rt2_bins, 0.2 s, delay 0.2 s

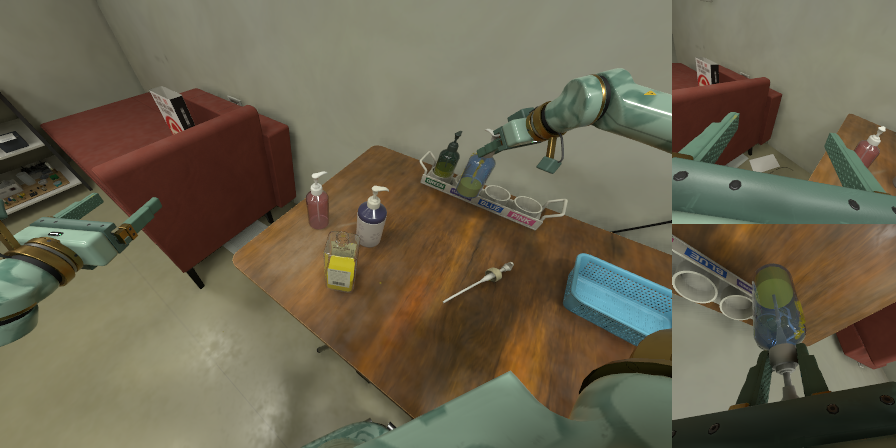R 542 -565 230, 61 -1 -79, 3 100 1, 29. L 592 218 260, 90 -42 -14, -42 -91 -2, 100. Base. Head -20 48. Camera 167 -27 556, 63 -23 -74, -34 -94 0

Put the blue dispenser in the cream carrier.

0 131 93 129 128 128 80 200 128 128 128 128 128 128 22 128 128 128 128 128
